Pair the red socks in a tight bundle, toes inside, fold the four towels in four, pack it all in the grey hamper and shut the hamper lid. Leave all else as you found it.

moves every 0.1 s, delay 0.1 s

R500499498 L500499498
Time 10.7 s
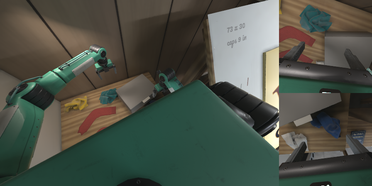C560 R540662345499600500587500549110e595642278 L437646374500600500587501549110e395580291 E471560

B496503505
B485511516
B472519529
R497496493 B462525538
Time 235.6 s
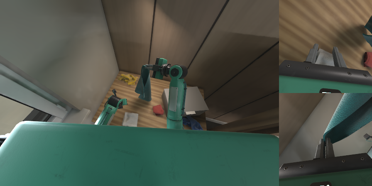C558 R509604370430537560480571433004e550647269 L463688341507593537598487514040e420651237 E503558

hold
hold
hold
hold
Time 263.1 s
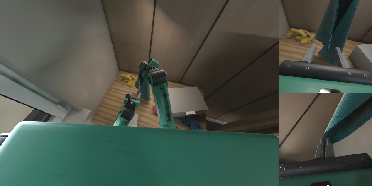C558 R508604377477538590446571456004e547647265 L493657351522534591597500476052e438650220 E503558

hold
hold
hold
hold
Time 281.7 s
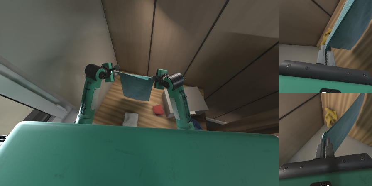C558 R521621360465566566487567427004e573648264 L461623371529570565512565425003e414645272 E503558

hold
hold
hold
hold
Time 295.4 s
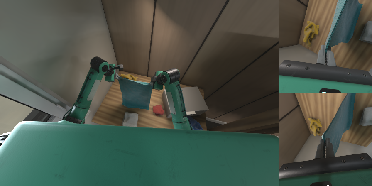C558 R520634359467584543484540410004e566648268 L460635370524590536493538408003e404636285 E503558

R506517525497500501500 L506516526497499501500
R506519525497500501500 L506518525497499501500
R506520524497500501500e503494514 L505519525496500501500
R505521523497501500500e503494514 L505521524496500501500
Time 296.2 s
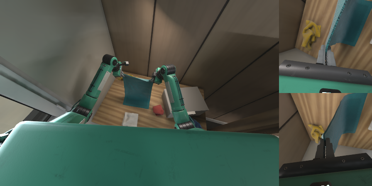C558 R524651380465587534483530406004e567643279 L464653391523594526493528404003e413632297 E503558

R505524519497500500500 L504523519497499501500
R504523518497500501500 L504522518497500501500
R504522517497500501500 L504521517497500500500
R504522515497500500500 L503522516497500501500
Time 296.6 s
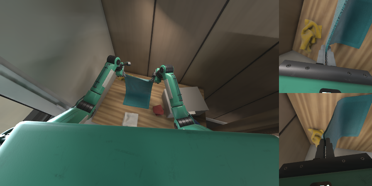C558 R526662388464588530483525405004e566641284 L466663399522595521492523403003e418630302 E503558

R504521515497500500500 L503521516497500501500
R504520514497500501500 L503520515497500501500
R504520513497501501500 L503519513497499500500
R503520511497500500500 L503519512497499500500
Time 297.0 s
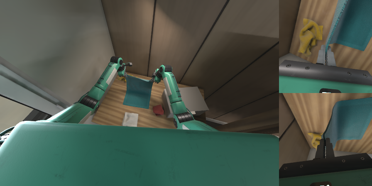C558 R527671395463589526483521404004e565637289 L467673406521596517492519402003e423626308 E503558

R503518510497500500500 L502518511497500501500
R502510506 L501510506
R501503502 L501503501
hold
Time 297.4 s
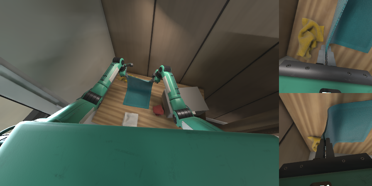C558 R528677399463590523483517403004e564634293 L468679410520597514492515401003e428622313 E503558

hold
hold
hold
L500499500
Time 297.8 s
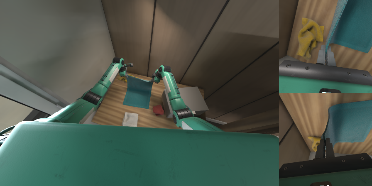C558 R528677399463590523482517403004e564634294 L468679410520597514492516402003e428622313 E503558

L499499500
hold
hold
hold
L500499499
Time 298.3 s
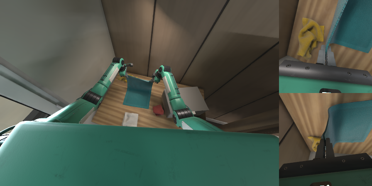C558 R528677399463590523482517403004e564634294 L468679410520597514492516402003e429622313 E503558

R500500494 L499500494500500500500
R498503483502500499500 L497503483502501500500
R496507473504500499500e505516474 L494507472504502500500
R494509468505500499500 L494508467505502499500
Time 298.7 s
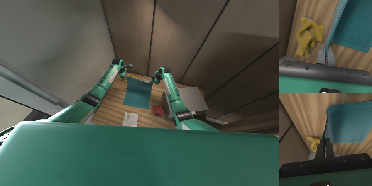C558 R527679394464590524483519403004e564636290 L467680406520597516491518402003e426624310 E503558

R495510469505500499500 L494509468505502499500e486522469
R495512471505500499500 L495512470505501499500
R496514473506500499500 L495515472506501499500
R495517472506500499500 L495516472506500499500
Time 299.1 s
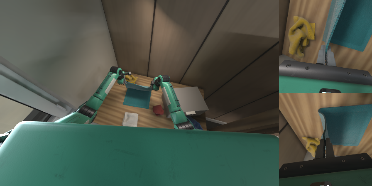C558 R525683383465588531483527405004e566644277 L465685394522595523490525404003e420634297 E503558

R495518472507500499500 L494517472507500499500
R495517473507500499500 L495517473507500499500
R496518475507500499500 L495517474507500499500
R496519476506500499500 L496518476507500499500
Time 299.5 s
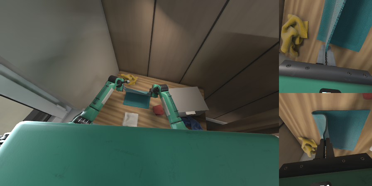C558 R523691372466585540483536408004e566649262 L463692383523592531490534407003e413641282 E503558

R497519477506500498500 L496519477506500499500
R497519478506500499500 L496518478506500499500
R497519480505500499500e503503477 L496517479506500499500
R497518481505500499500 L496517481506500499500
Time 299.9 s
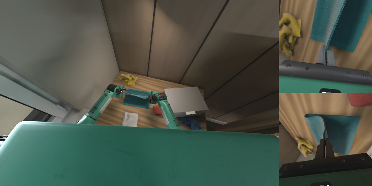C558 R522699364467582547484544412004e566652249 L461700374524589539491542410003e409645269 E503558

R498517482506500499500 L497517483506500499500
R497514483505500499500 L497515483505500499500e499504478
R498512484505500499500 L497514483505500499500
R498511485504500499500 L498513485505500499500
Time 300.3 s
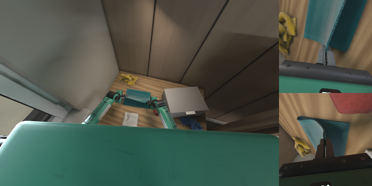C558 R520706357468579552485550415004e567653240 L460707367526585545491549413003e407646259 E503558

R499512487504500499500 L498513487504500499500
R499511491504500499500 L498513491504500499500
R499512494504500499500 L499513495504500500500
R500512497503500499500 L500512498504500500500
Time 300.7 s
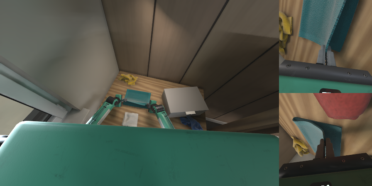C558 R520711353469576557485555418004e566653235 L459713363527582550492554416003e407647253 E503558

R501513499503500500500 L501513499
R501513500502500500500 L500513499502500499500
R501511499502500500500 L500510499502500500500
R500505499 L500505499502500500500
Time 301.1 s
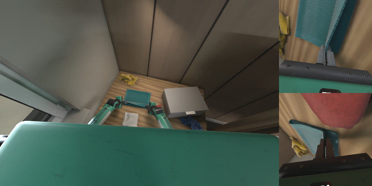C558 R520717353470574559486558420004e565653234 L459719362528580553492557418003e408648252 E503558

hold
hold
hold
R502499503500500500507 L500499503500500500510
R502498505500500500517 L501498506500500500518
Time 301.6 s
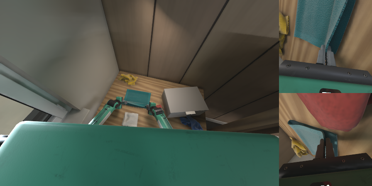C558 R520718352469574560486559420004e565653234 L459720362528580554492557419003e408648252 E503558

R502497505 L501496505
R501495501 L501494501
R502491496 L499490496
R504488491 L497486491
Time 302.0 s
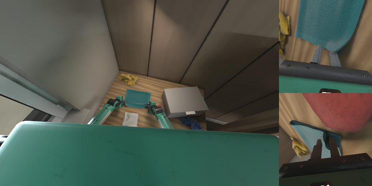C558 R520717354469574560486559420021e565653235 L459719364528580553492557418021e408648253 E503558

R506484487e508499487 L494483487
R508481485500500499505e510499485 L494481487500499500505e493499486
R508482485497499497500 L494482492496495500500e500501492
R508484488494498496504 L495484497491491499504e507503500
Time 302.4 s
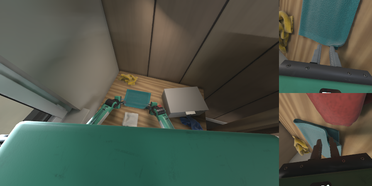C558 R522711350470574560486559420025e568652230 L457712360527580554493557418026e405647248 E503558

R507486489492497495500 L495485501489489498500e510503507
R507487490491497494504 L495486502488488498504
R507486490491497494500 L494487501488488499500
R507486489492497494504 L492487500488488499503
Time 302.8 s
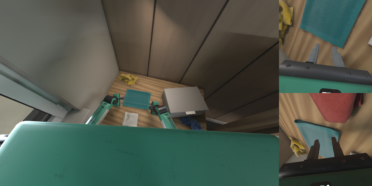C558 R525705345474582551493551414033e571652229 L454706360522586545506545411034e408648250 E503558

R507487490492497493500 L492488500489488499500
R507488491492497493504 L491488501489488498504
R508488492492497494500 L491489501488488498500
R508489492491498494504 L490490502488488499504
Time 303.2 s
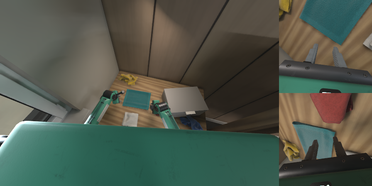C558 R528700341480589540501541409041e572652232 L451701360517593534523530407041e411648254 E503558

R508490492491498494500 L491492501488488499500
R507490493492497494500 L490493502489489499500
R505493495495498496500 L493495501493493499500
hold
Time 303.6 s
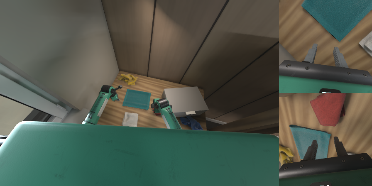C558 R531696338486595528507529405045e573652236 L447698361514597520539513409045e414648261 E503558

hold
hold
hold
R500500500
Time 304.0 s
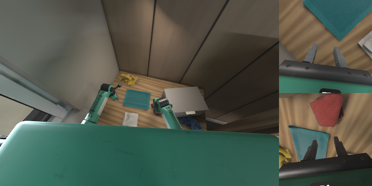C558 R532695338488596527508528404045e573652237 L446698362514597519542511410045e414648262 E503558

hold
R499500500
R500500499
hold
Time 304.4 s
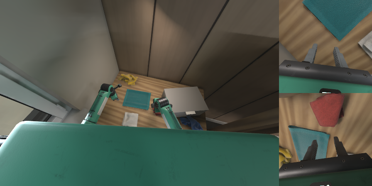C558 R531695338488596527508528404045e573652237 L446698362514597519541511410045e414648262 E503558

hold
R504489492499501499500 L505496504497493500503
R508480485498503498500e505499494 L509492509495487499506
R510475481498504497500 L512490512495484499500
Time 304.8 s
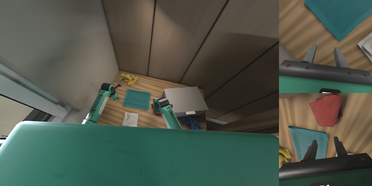C558 R532693336489596526508527404045e573652237 L447697363513598517547509412051e415648263 E503558

R511477481498504497500 L512492511495483500503e525500518
R511477480498504496500 L512493511495483500500e526499518
R511478480498504496500 L511493511495483499503e524498518
R510479480498503497500 L511494510495484499500
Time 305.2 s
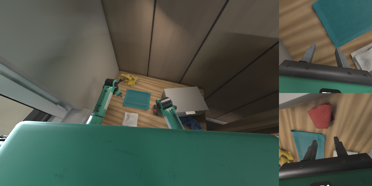C558 R537683329495597524503524403045e574652232 L452694368511599513567502425057e425648270 E503558

R511480480498504497504 L511496510495484499500
R511479480498504497500 L511498509494484500500
R511480480499503498508 L511498510495484500500
R511481480500503500500 L511499509495483500500
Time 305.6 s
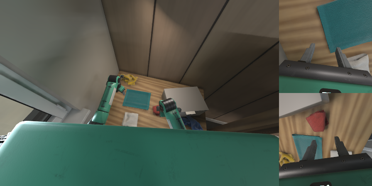C558 R541675321500598521499521402056e575652228 L456693373509599507582496443057e433646277 E503558

R511482479501504501507 L511499508495483500500
R511483478501504501500e508496483 L512499508495484499500
R511483478501503500506 L511500507495484499500
R512484478501503500500 L511502507495483500500
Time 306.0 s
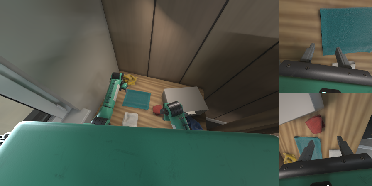C558 R546668312500597523494523403069e578650221 L461693377509600502593492464057e441644283 E503558

R511486479501503500500 L510503506496484500500
R506491486501502500500 L506501504498490500500
R502496494
L500499500500500500500
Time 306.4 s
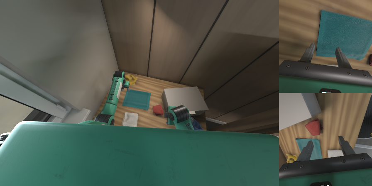C558 R549663306500597524491524403070e580648213 L464694379509600499598491482057e446641288 E503558

hold
hold
hold
R500503499e501505502 L500503498e501504501
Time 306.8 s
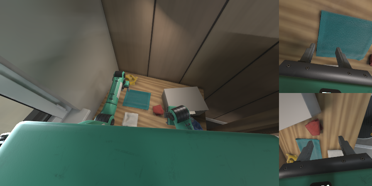C558 R549663306501597524491524403070e580648213 L464694379509600498598491482057e447641288 E503558

R499511499e501512502 L500510498e501511501
R499519499e500519501 L500519499e501518502
R500525499e500521499 L499524500e500521502
R500526499e500522499 L499526500e500521502
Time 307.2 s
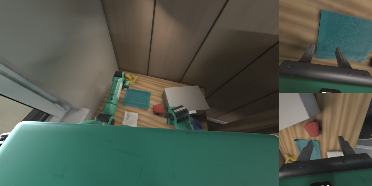C558 R549664306501597524491524403070e580647213 L464695379509600498598491482057e447640288 E503558

R500523499e500522501 L499523499e500521501
R499521499e500522502 L500521499e500521501
R500520499e500522502 L500520499e500521501
R500520499e500522502 L500520499e500521502
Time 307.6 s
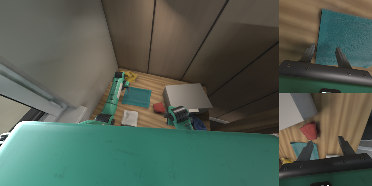C558 R549665306501597524491524403070e581647213 L464696379509600498598491482057e447640288 E503558

R500520499e499522502 L500519499e500521502
R499518499e499522503 L500517499e500521502
R499513499e499522505 L499512499e500519502
L499506499
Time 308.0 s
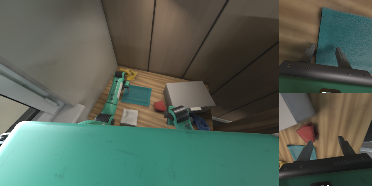C558 R549664306501597524491524403070e580647213 L464695379509600498598491482057e447640288 E503558

hold
hold
hold
hold
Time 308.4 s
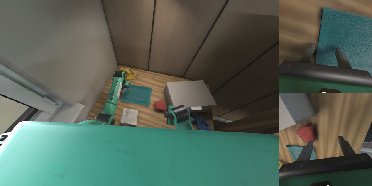C558 R549663306501597524491524403070e580648214 L464694379509600499598491482057e447641288 E503558

R500500499 L500504499
L500508499
L501511499
L501510499
